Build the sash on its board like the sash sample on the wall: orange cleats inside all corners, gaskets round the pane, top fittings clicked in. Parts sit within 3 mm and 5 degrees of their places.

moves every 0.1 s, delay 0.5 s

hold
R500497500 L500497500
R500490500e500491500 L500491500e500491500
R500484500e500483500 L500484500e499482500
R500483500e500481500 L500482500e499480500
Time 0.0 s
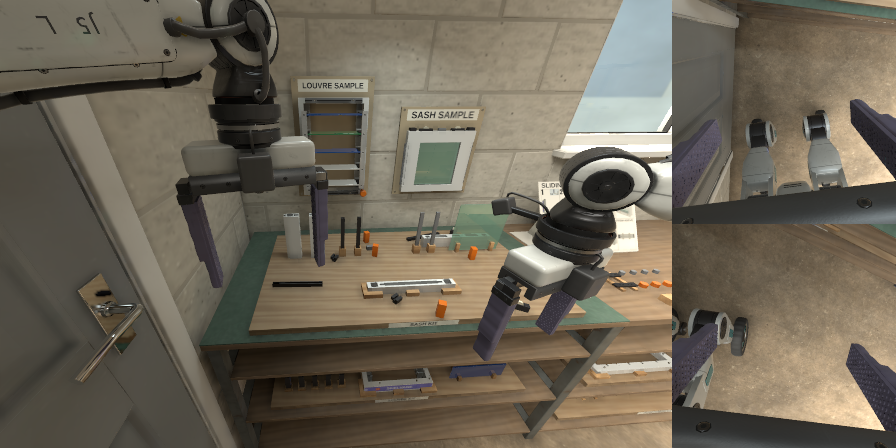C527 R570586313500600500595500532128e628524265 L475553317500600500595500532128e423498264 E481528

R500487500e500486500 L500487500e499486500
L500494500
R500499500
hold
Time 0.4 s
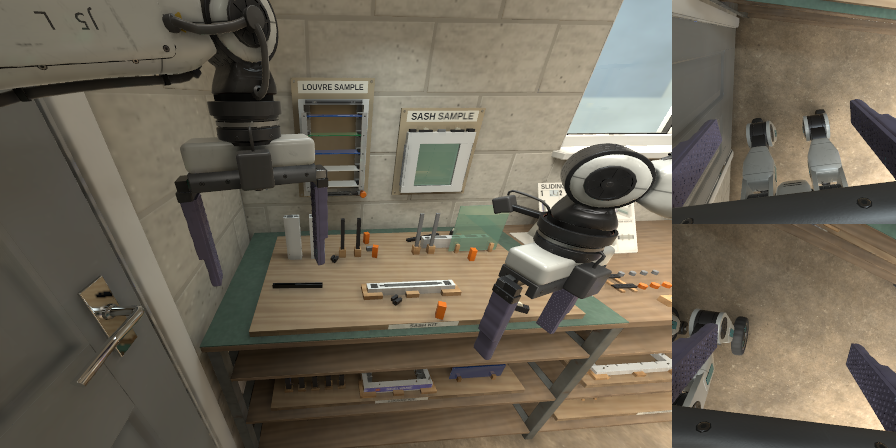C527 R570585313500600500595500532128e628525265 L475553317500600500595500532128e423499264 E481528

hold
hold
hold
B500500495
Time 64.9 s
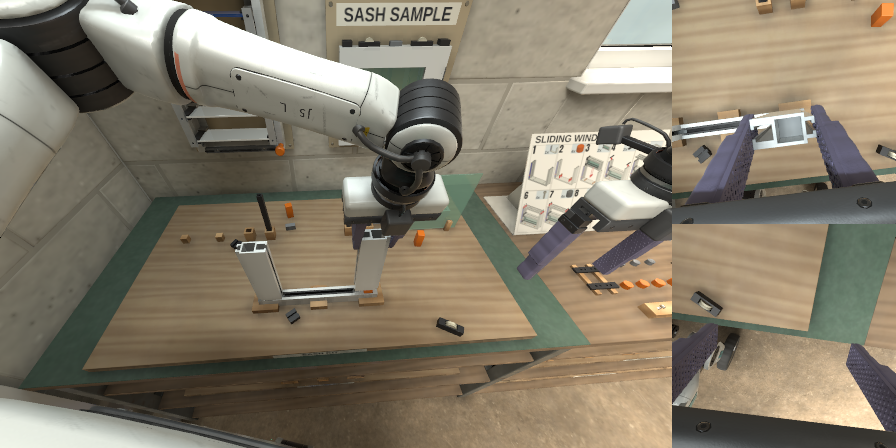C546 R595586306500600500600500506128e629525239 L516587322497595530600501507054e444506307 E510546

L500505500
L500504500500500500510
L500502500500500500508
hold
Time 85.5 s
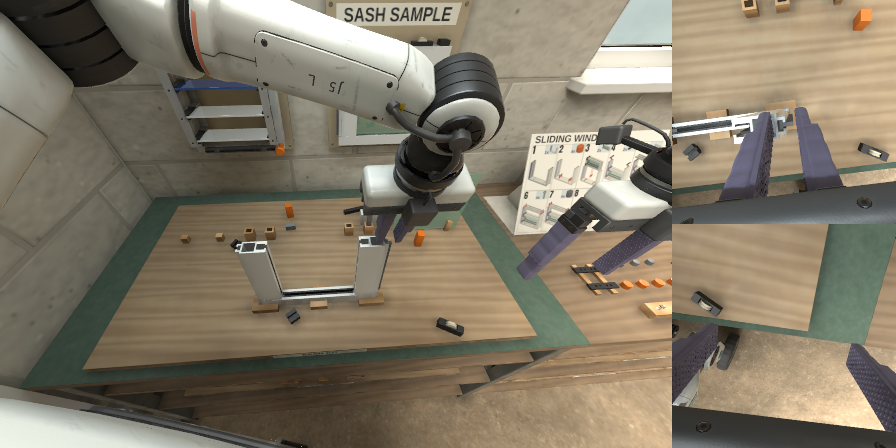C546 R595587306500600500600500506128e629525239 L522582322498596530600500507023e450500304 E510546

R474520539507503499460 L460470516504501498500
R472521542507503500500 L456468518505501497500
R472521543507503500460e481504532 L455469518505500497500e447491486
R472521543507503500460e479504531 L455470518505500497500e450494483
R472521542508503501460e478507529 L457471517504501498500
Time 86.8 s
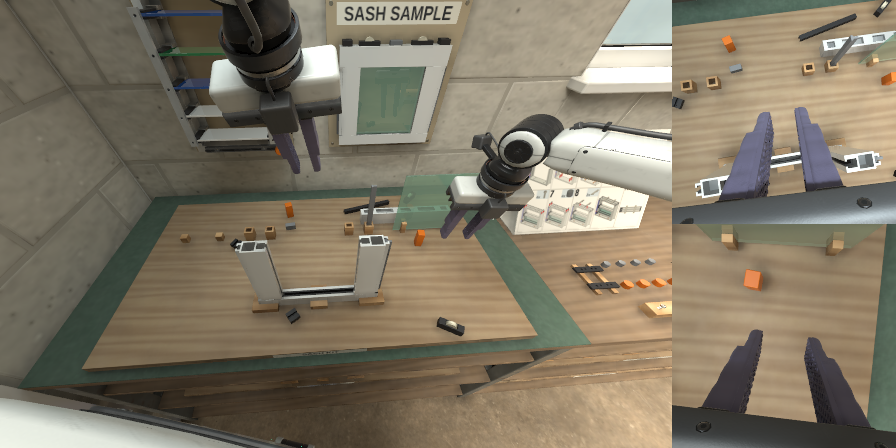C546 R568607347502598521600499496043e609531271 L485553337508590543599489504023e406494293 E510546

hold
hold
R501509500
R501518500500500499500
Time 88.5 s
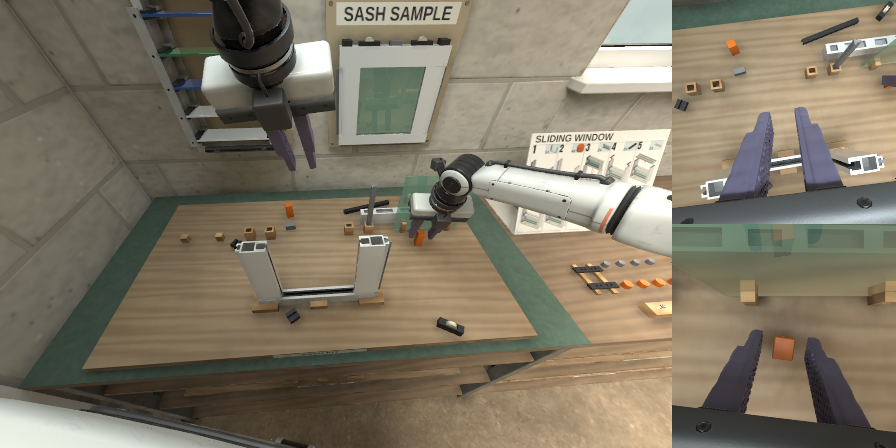C546 R559626362503596529600500491043e595541281 L484553338508590543599489504023e405494293 E510546

hold
hold
hold
hold
hold
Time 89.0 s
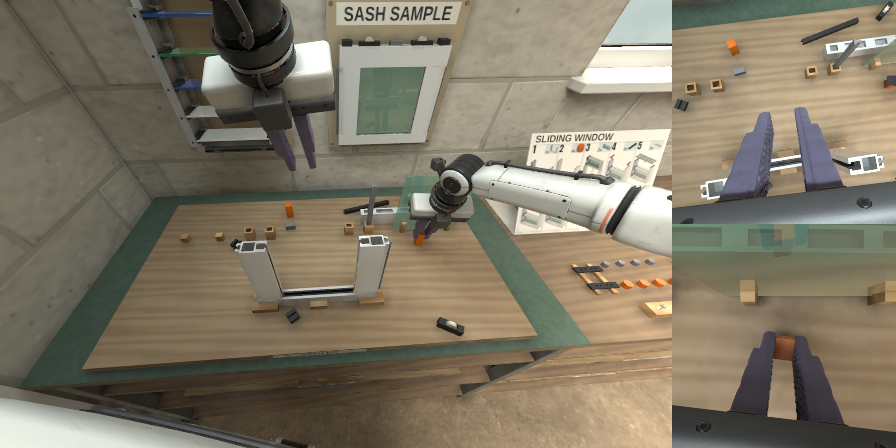C546 R559626362503596529600500491018e595541281 L484553338508590543599489504023e405494293 E510546

R497488498500497500500
R493475494500492500500
R485464486500482500500
R476459478500473500500
R471456473500468500500e514477490
R470456471499466500500
R470456471499465500500
R470457471499465500500
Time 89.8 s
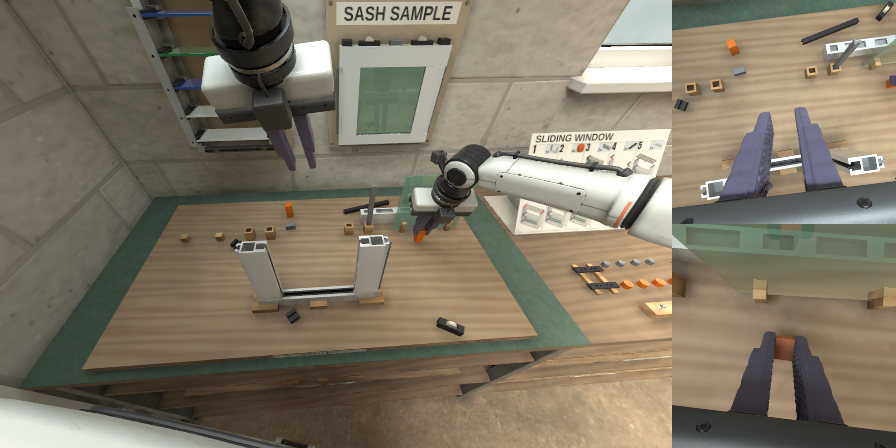C546 R556619360500595530600500501018e597539280 L484553338508590543599489504023e405494293 E510546

R470457470499465499500
R470456470500465499500e496483500
R470457470500465500500e493483502
R471461469499466500500e489485505
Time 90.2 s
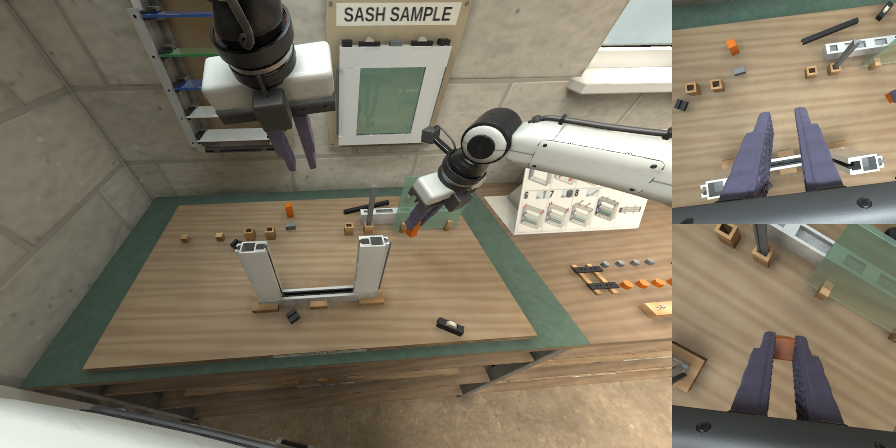C546 R544600349486595527588499548018e603530276 L484553338508590543599489504023e405494293 E510546

R471473469499466500500
R473486471500467500500
R480498479500475500500
R489505488499486500500
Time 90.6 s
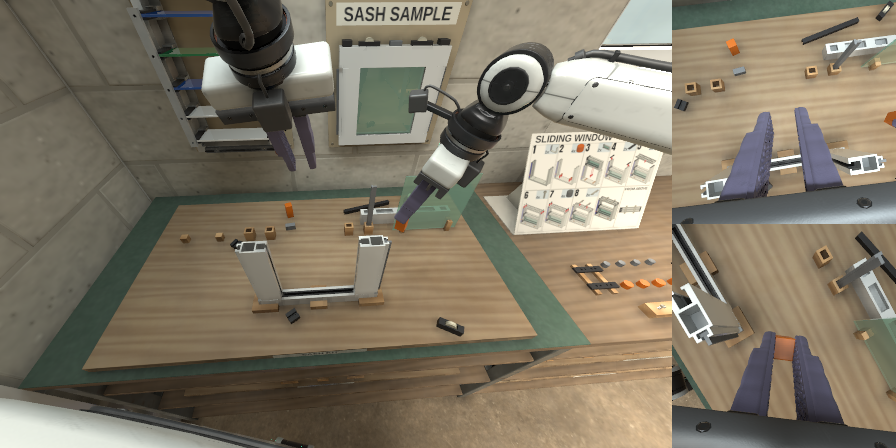C546 R531580336476596517551498586018e603523275 L484553338508590543599489504023e405494293 E510546

R496505495499494501500
hold
hold
hold
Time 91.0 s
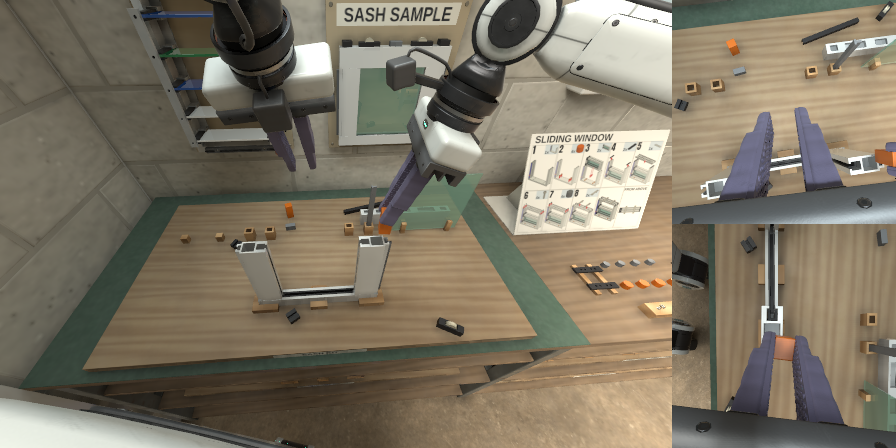C546 R519570323471596503503498600018e599520277 L484553338508590543599489504023e405494293 E510546

R499501500500501500500
R499504501
R499506501500501500500
R500505500
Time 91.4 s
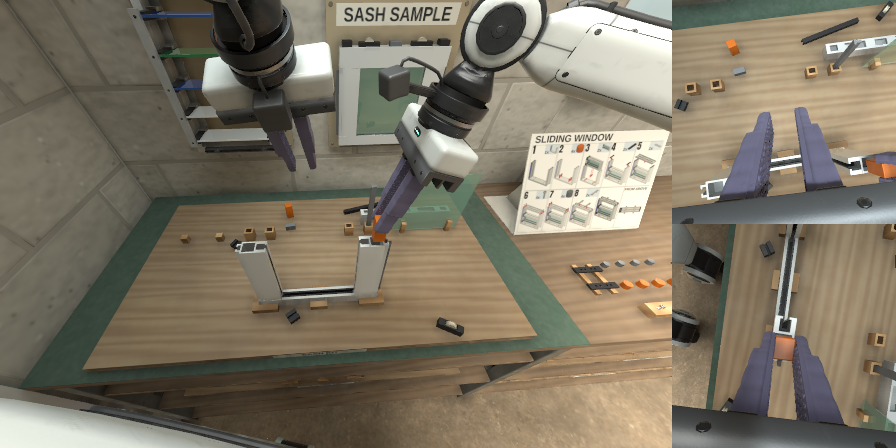C546 R517572321470595499494499600018e597521279 L484553338508590543599489504023e405494293 E510546

R500505500
R500505500
R500505500
R500505500
R500505500
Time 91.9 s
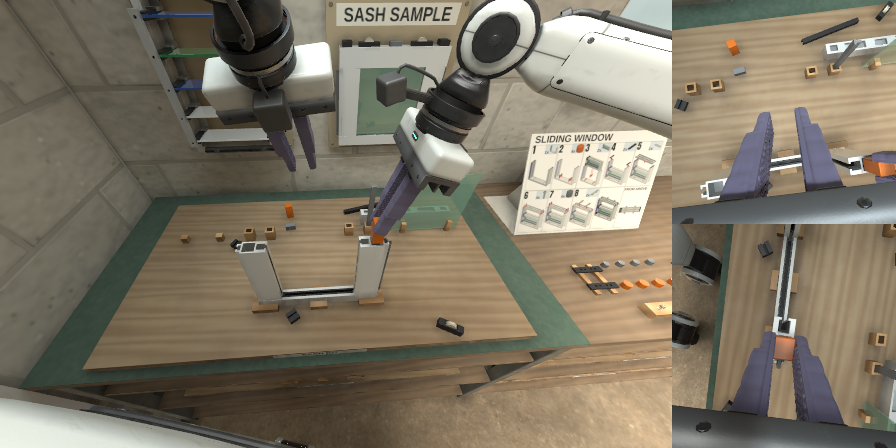C546 R516574321470595499496499600018e597522279 L484553338508590543599489504023e405494293 E510546

R500505500
R500506500
R500505500
R500505500e501498499
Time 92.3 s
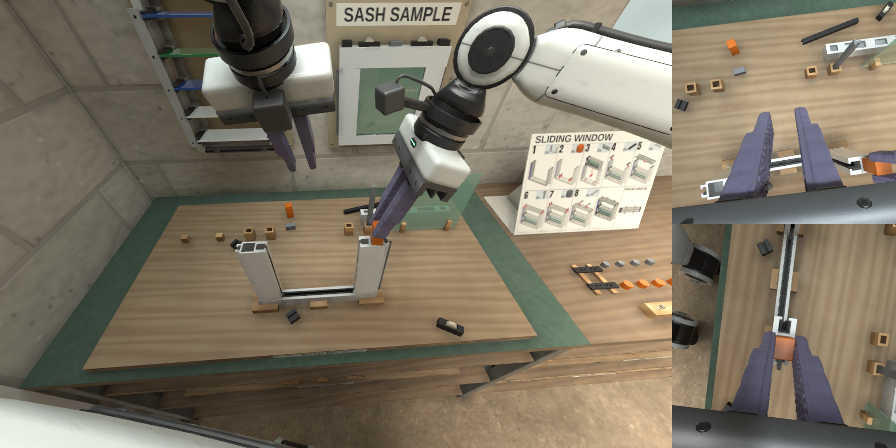C546 R516576321470595499496499600018e597523279 L484553338508590543599489504023e405494293 E510546

R500505500
R500504500
R500505500
R500504500500500500510
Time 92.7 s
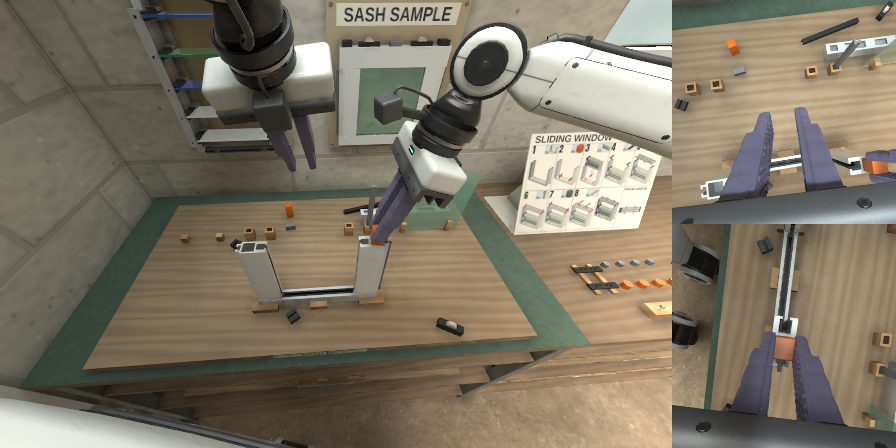C546 R516578321470595499496499600018e598524279 L484553338508590543599489504023e405494293 E510546

R500502500500500500509
hold
hold
hold
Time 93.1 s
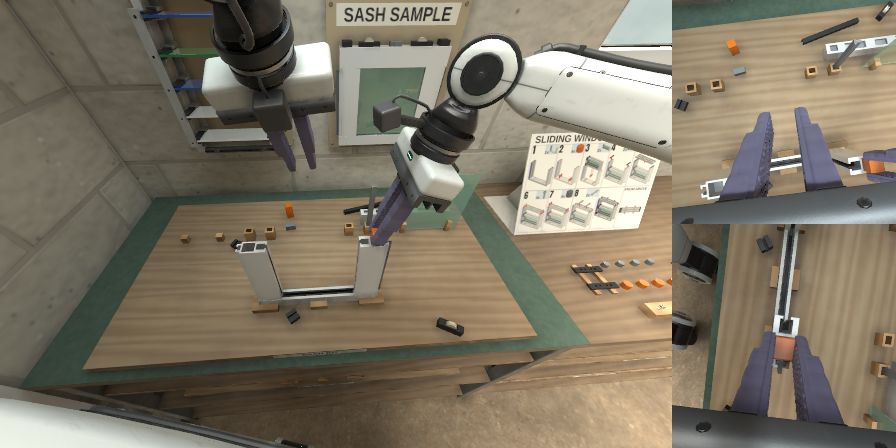C546 R516580321470595499496499600018e598524279 L484553338508590543599489504023e405494293 E510546

hold
hold
hold
R503489500500502500500
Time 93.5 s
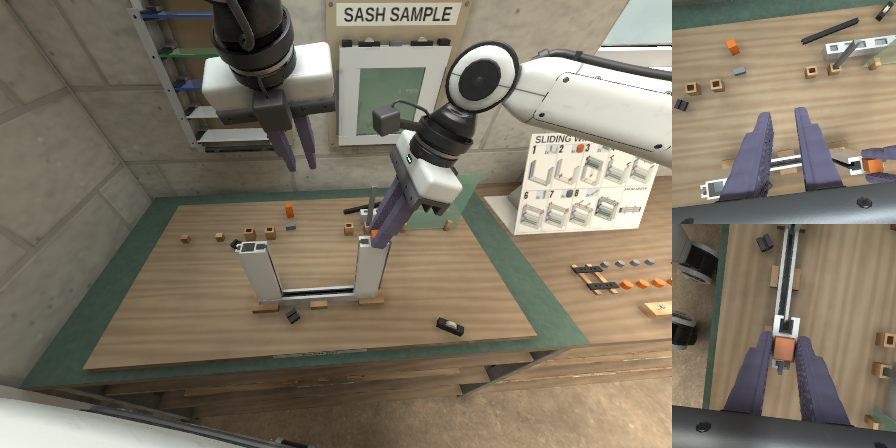C546 R516581321470595499496499600027e598525279 L484553338508590543599489504023e405494293 E510546

R509478499499506500500 L500500500499500500500
R523480496495516498500
R537489493492525496500
R546498492491531496500e525492478
R549505491491534495500
R550508491492535495500
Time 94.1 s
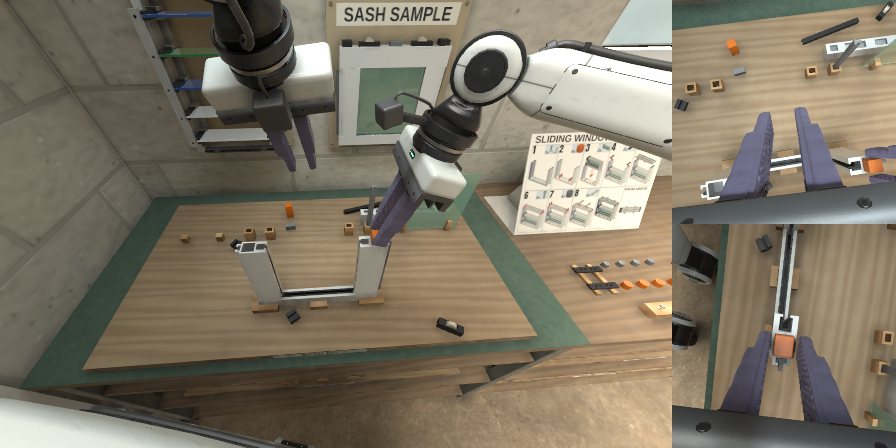C546 R517578321470595500498499600027e598524278 L484553338508590543599489504023e405494293 E510546

R550509491492535495500
R550509491492535495500
R550508491493535495500e519499474
R550507491494535495500e518499473
